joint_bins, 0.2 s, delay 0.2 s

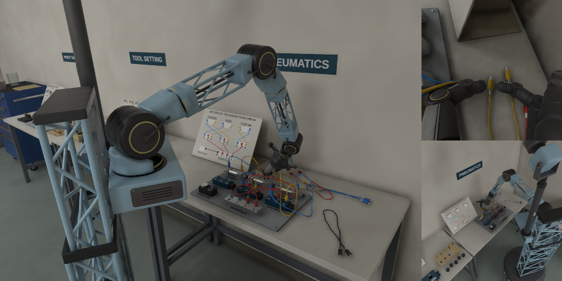R joints -21 69 4 84 66 34 -53, 721 448 25, -4 59 -81, 96 24 12, 21, tips 0 -23 158, 30 122 159, 0 21 160, -30 124 157. Torso joints 662. Camera 58 -880 795, 23 90 -37, 96 -27 -6

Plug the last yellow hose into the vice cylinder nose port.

128 129 128 128 129 128 127 34 128 128 128 128 128 128 128 128 128 128 128 128 129
